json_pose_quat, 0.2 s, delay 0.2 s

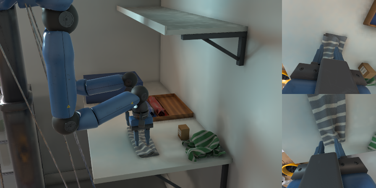R 375 -137 59, 4 -1 -100, 100 -7 4, 36. L 389 67 60, 4 0 -100, 100 -8 4, 36. Base. Camera 38 -1222 709, 28 90 -35, 95 -30 -1
{"right": {"position": [0.375, -0.137, 0.059], "rotation": [0.016, 0.732, 0.681, 0.010], "gripper": 0.036}, "left": {"position": [0.389, 0.067, 0.060], "rotation": [0.014, 0.734, 0.679, 0.013], "gripper": 0.036}, "base": [0.000, 0.000, 0.000]}

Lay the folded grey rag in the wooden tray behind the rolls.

{"right": {"position": [0.360, -0.130, 0.035], "rotation": [0.019, 0.732, 0.680, 0.017]}, "left": {"position": [0.374, 0.061, 0.035], "rotation": [0.017, 0.733, 0.679, 0.019]}}
